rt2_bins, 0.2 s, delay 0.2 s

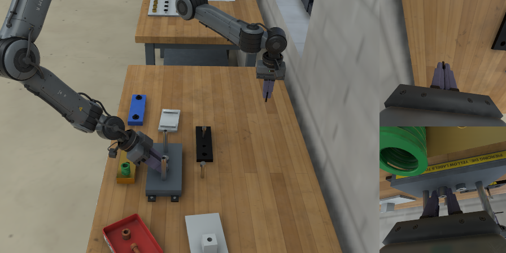R 286 -175 54, 52 49 -70, -69 73 0, 23. L 360 280 142, 0 0 -100, -80 -60 0, 5. Base. Camera 991 -834 963, -53 59 -62, 73 68 2

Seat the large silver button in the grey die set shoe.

0 128 128 127 128 128 128 255 128 128 128 128 128 128 255 128 128 128
